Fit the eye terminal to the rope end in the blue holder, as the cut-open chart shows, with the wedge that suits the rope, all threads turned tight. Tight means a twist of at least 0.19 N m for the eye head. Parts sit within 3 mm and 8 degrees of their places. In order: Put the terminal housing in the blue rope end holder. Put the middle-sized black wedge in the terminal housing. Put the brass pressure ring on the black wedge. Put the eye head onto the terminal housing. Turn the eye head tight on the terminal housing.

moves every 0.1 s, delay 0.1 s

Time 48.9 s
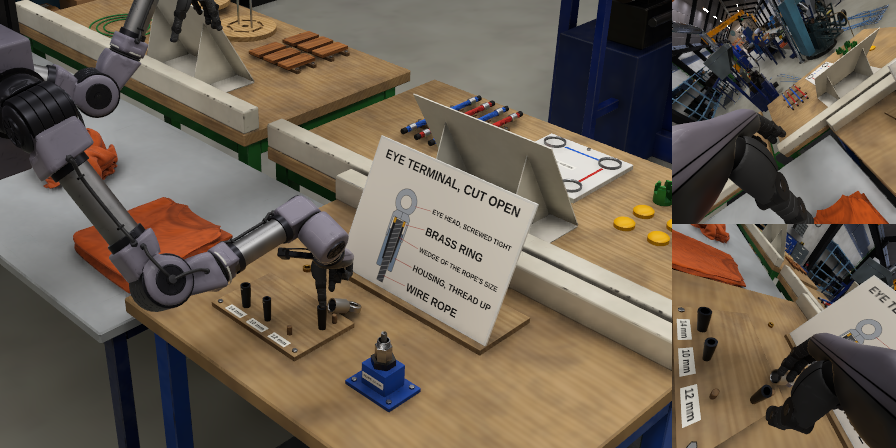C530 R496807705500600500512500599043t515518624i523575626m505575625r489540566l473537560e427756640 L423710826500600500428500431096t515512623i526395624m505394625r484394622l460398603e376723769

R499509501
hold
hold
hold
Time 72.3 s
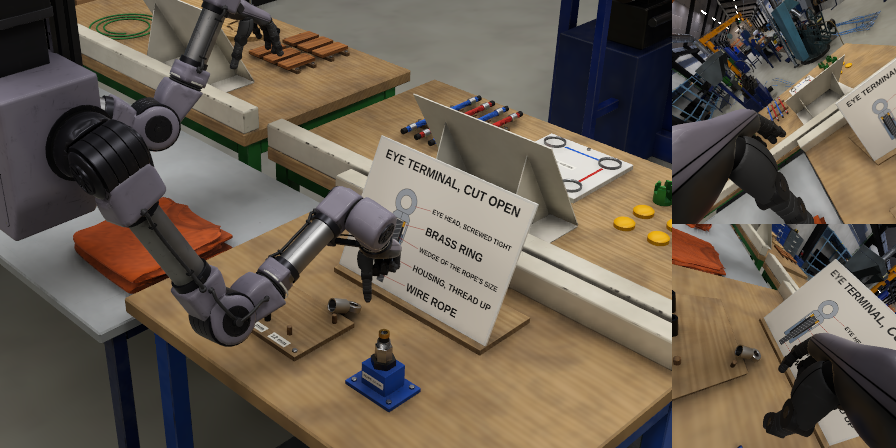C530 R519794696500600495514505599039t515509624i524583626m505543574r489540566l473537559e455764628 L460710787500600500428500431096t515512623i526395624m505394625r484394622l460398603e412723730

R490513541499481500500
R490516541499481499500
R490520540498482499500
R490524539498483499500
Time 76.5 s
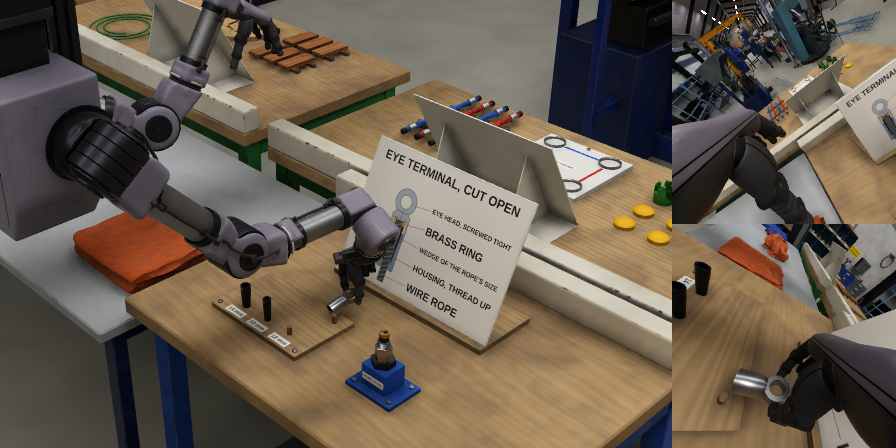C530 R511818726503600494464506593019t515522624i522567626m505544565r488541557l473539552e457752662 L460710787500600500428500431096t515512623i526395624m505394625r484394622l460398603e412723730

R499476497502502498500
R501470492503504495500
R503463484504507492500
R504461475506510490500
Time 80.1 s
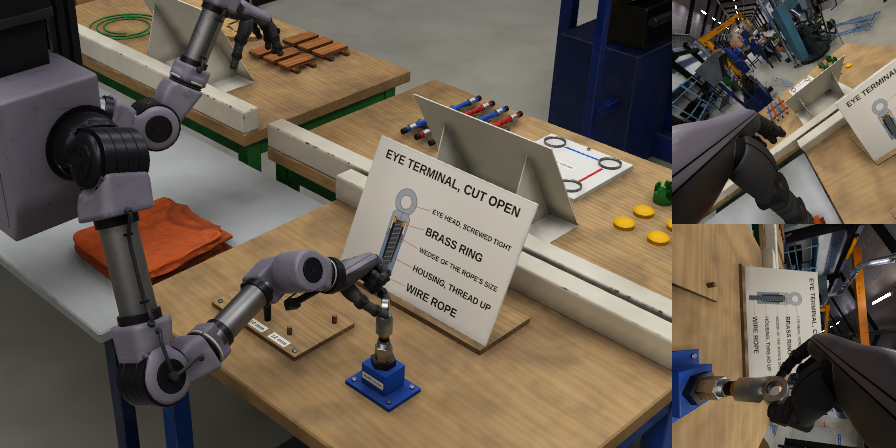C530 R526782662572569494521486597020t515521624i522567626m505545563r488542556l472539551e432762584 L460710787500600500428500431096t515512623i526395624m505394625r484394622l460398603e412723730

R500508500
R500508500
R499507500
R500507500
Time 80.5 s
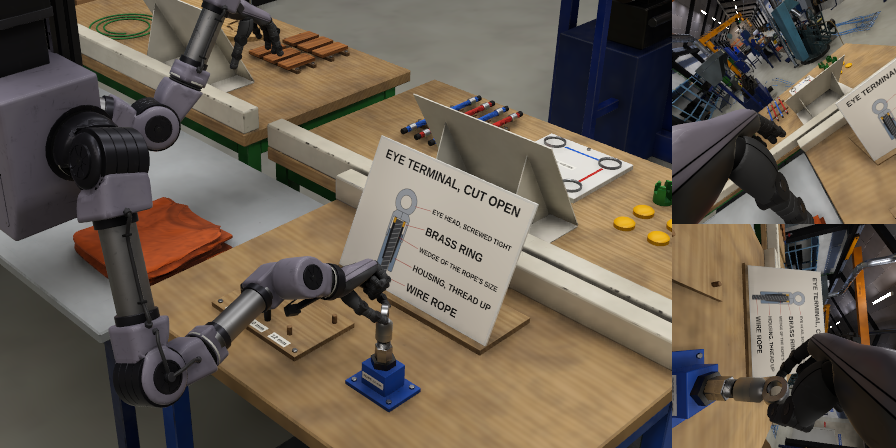C530 R525785662572569494521486597020t515521624i522567626m505545563r488542556l472539551e430763585 L460710787500600500428500431096t515512623i526395624m505394625r484394622l460398603e412723730

R500506500
hold
hold
hold
Rt501505499i499495499
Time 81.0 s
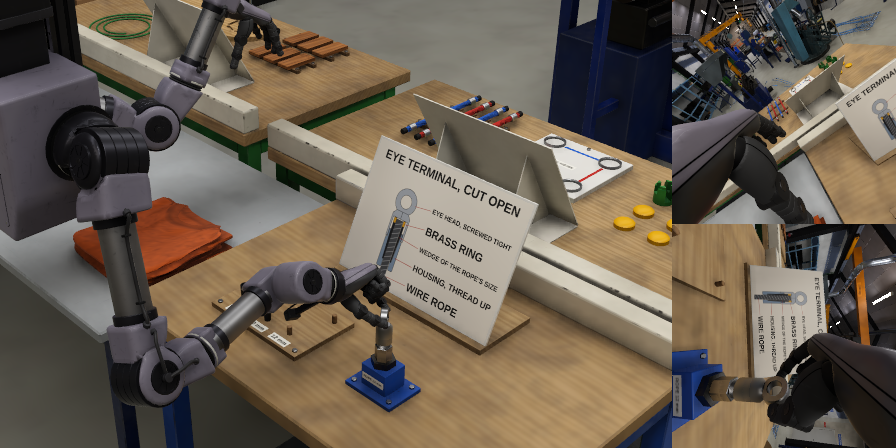C530 R525787662572569494521485597020t515521624i522567626m505545563r488542556l472539551e429764586 L460710787500600500428500431096t515512623i526395624m505394625r484394622l460398603e412723730

R501500500500500501500t500499500i500499500
R502499500501500507500i500501500
R503499499501500514500
R504498499501500518500t500499500i500501500
R504498500502500519500i500501500
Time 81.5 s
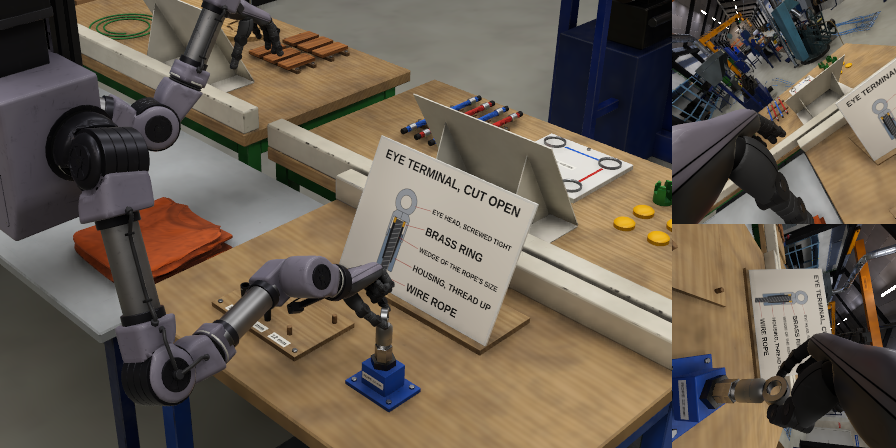C530 R526787662562578495523487596022t515520624i522569626m505545563r488542556l472539551e434762584 L460710787500600500428500431096t515512623i526395624m505394625r484394622l460398603e412723730

R503498500502500519500t500495500i500505500m500500501r500500501
R504499499501500519500t500493500i501510500m500499505r500499505l500499504
R509499498501500519500t500490500i501512500m500500506r500497506l500499505
R514500498502500519500t500489500i501511499m500500506r500498506l500500506
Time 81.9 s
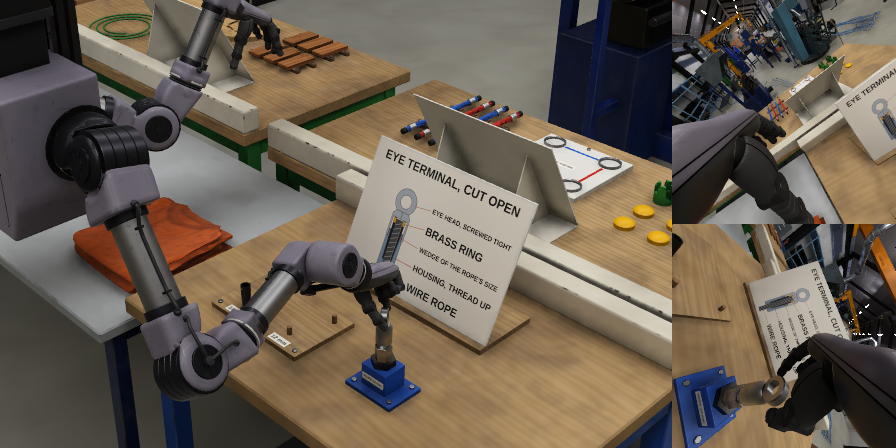C530 R527788662539592497526492596031t515514624i523577626m505544567r488541559l473539553e448755580 L460710787500600500428500431096t515512623i526395624m505394625r484394622l460398603e412723730

R516501501502500519500t500489500i501510499m500500506r500499505l500499505
R515502507502500519500t500489500i501510500r500500504
R514502513502500518500i501508500
R512502515501500517500
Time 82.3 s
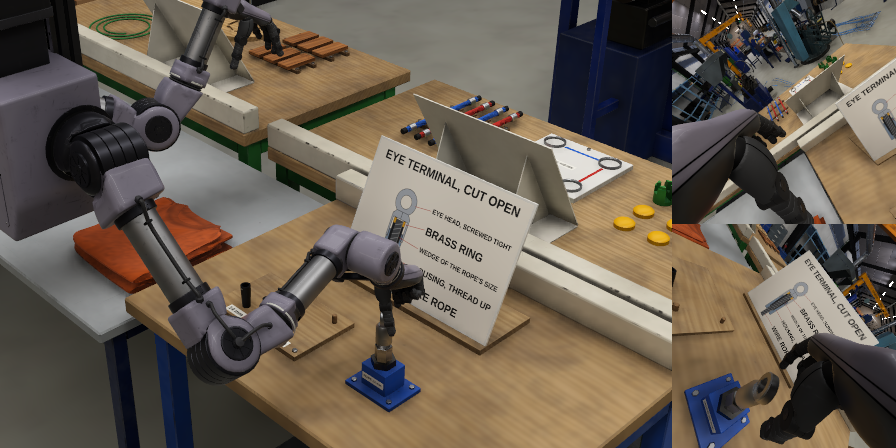C530 R532788663513599499528497596052t515500624i524590626m505544573r489540565l473538559e460750584 L460710787500600500428500431096t515512623i526395624m505394625r484394622l460398603e412723730

R507501516501500511500t501500500
R503500515
R499501510
R498500507
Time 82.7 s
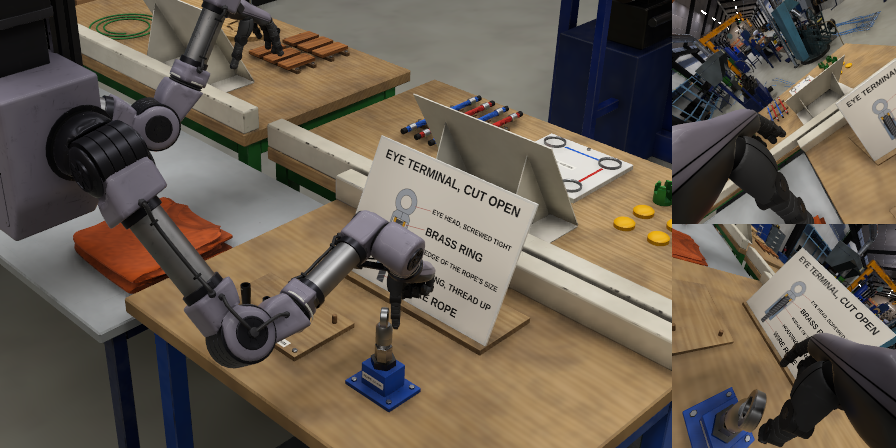C530 R534789670500600500528500596055t515499624i525593625m505544574r489540566l473538559e465752597 L460710787500600500428500431096t515512623i526395624m505394625r484394622l460398603e412723730

R497499502
R495500498
R493501495
R490501494
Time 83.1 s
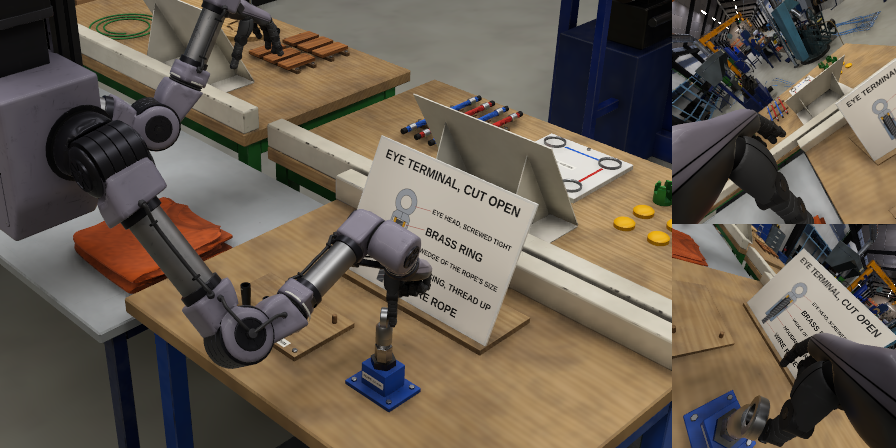C530 R532789670501600500528500596055t515499624i525593625m505544574r489540566l473538559e465754598 L460710787500600500428500431096t515512623i526395624m505394625r484394622l460398603e412723730

R486500497500499500500
R482501502
R483501510500499501500
R489501517500498501500
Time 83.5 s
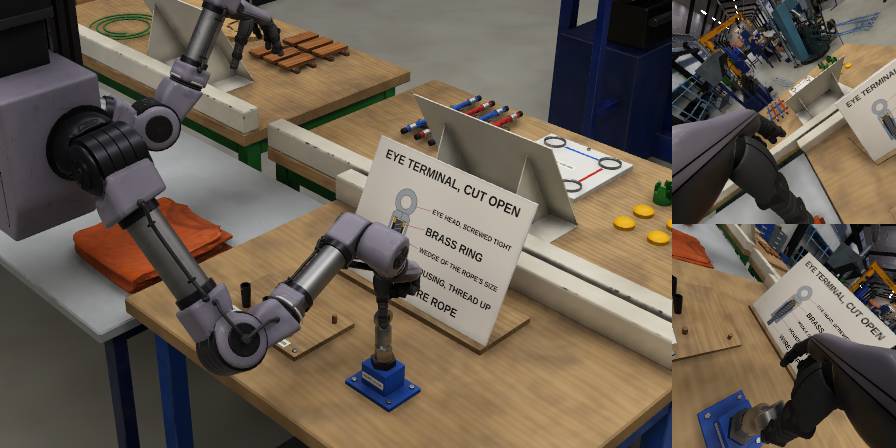C530 R527789670501600500527500596054t513499624i525593625m505544574r489540566l473538559e462754593 L460710787500600500428500431096t515512623i526395624m505394625r484394622l460398603e412723730

R499500521
R508500520500498500500t504503501
R515500513500498500500t503506501
R520500505500497500500t500508501
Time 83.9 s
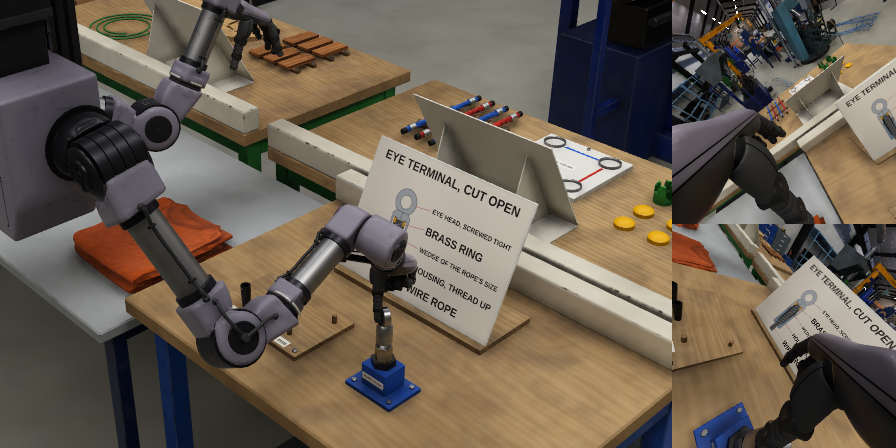C530 R527789677500600500524500597060t518493623i525593625m505544574r489540566l473538559e461758602 L459710787500600500428500431096t515512623i526395624m505394625r484394622l460398603e412723730

R519500493500497499500t497509501
R514500484500496499500
R503501479500496500500t494501500
R494502479500496500500t495497500
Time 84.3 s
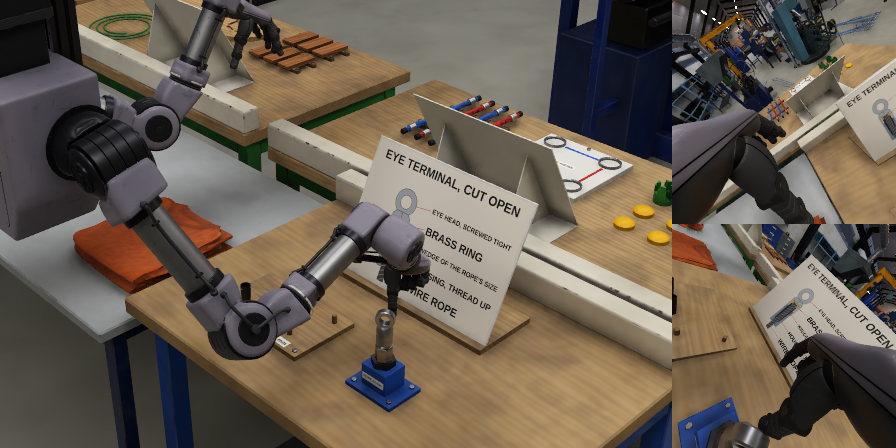C530 R533789674501600500520500598048t518506625i525593625m505544574r489540566l473538559e465755604 L460710787500600500428500431096t515512623i526395624m505394625r484394622l460398603e412723730

R485502485500496500500t496495499
R479502492500496500500t499493499
R479502503501496501500t501493499
R482501512501496501500t503494500
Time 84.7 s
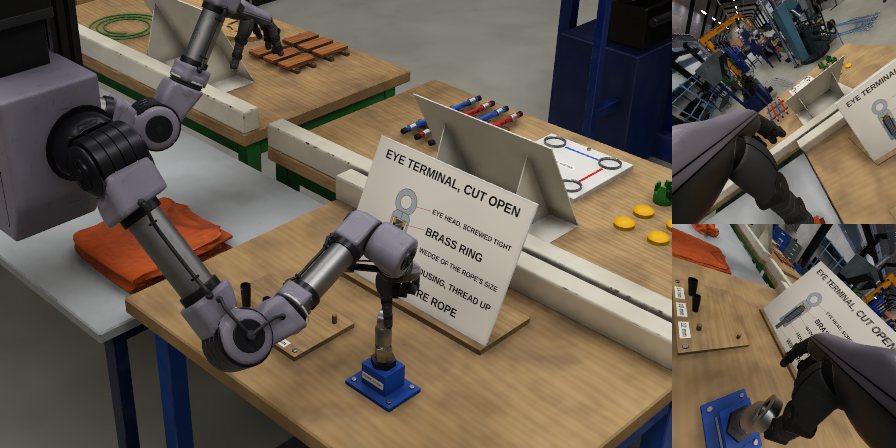C530 R527789669501600499514500599051t510502624i525593625m505544574r489540566l473538559e464753594 L460710787500600500428500431096t515512623i526395624m505394625r484394622l460398603e412723730

R489501519500495500500t505496500
R498501521500495500500
R508500519500496500500t506503501
R515500513500496500500t503505501
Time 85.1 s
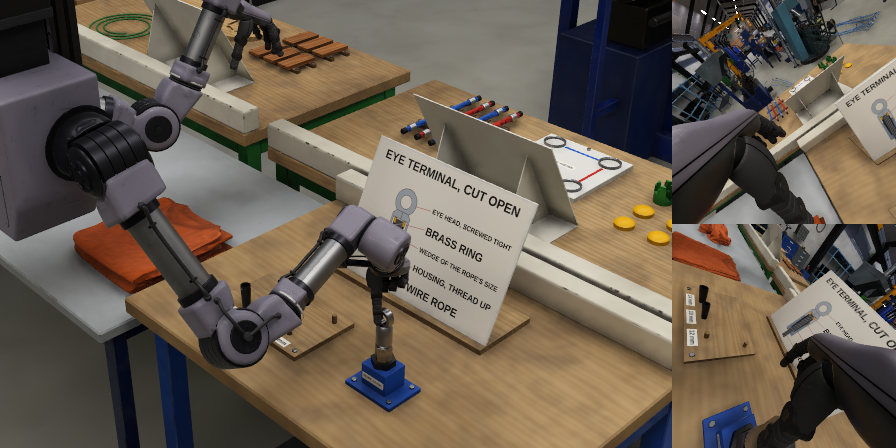C530 R523790675500600500507500600061t516493623i525593625m505544574r489540566l473538559e462756600 L460710787500600500428500431096t515512623i526395624m505394625r484394622l460398603e412723730

R519500503501495500500t499507501
R519500493501494500500t496508501
R513501482500494499500t495505501
R504501477500494499500t493499500
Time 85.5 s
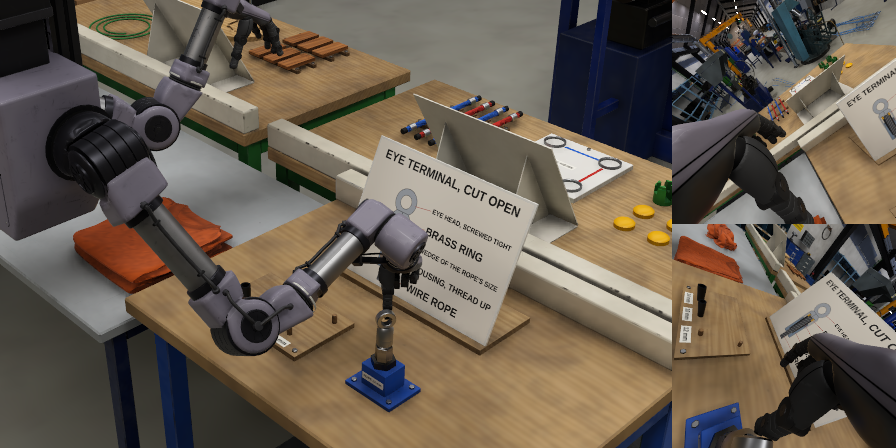C530 R530790677500600500501500600050t521504625i525593625m505544574r489540566l473538559e466755607 L459710788500600500428500431096t515512623i526395624m505394625r484394622l460398603e412723730

R492502479500495500500t494495499
R483502484500495501500t496494499
R479502494500495500500t498493499
R478501503500495500500t501493499
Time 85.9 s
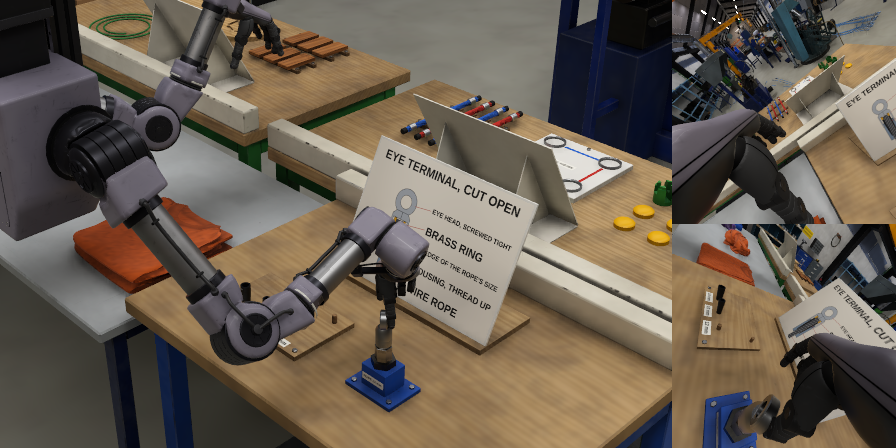C530 R526790669500600500494500600051t511502625i525593625m505544574r489540566l473538559e467752597 L460710787500600500428500431096t515512623i526395624m505394625r484394622l460398603e412723730

R483501513500495501500t503496499
R490501519500495501500t505499500
R501500520500496500500t506502501
R509500518501496500500t504504501
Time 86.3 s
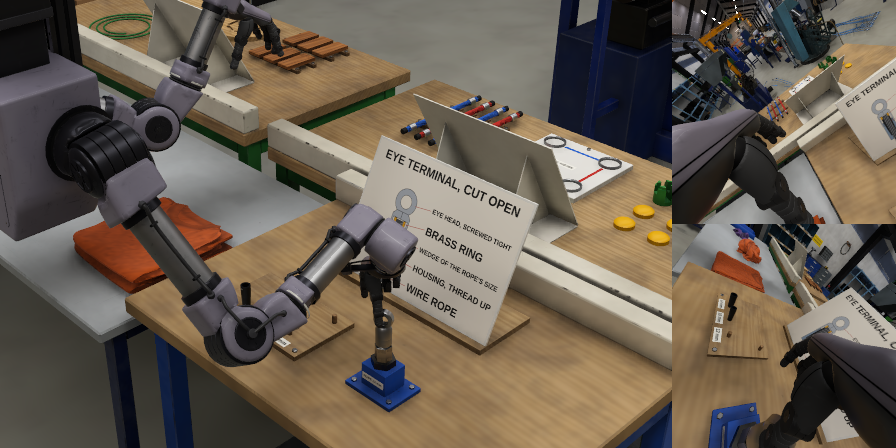C530 R520790674500600499486501599060t514494623i525593625m505544574r489540566l473538559e464755600 L460710787500600500428500431096t515512623i526395624m505394625r484394622l460398603e412723730

R516500510501495500500t501506501
R520500502500495500500t496507501
R519500491500495499500t495506501
R513500482500495499500t493500500
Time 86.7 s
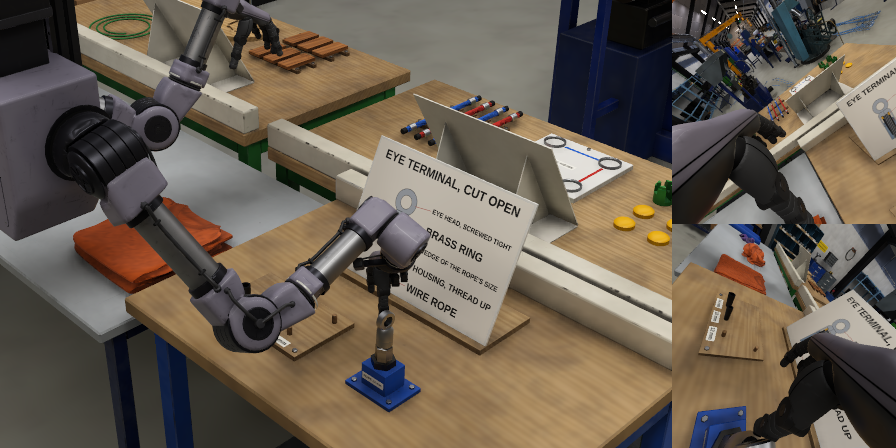C530 R526790677500600500481500598051t521503625i525593625m505544574r489540566l473538559e467755609 L459710788500600500428500431096t515512623i526395624m505394625r484394622l460398603e412723730

R502501477500495500500t493497499
R492502478500496501500t495494499
R484502486500496500500t498493499
R479501494500497500500t501493499
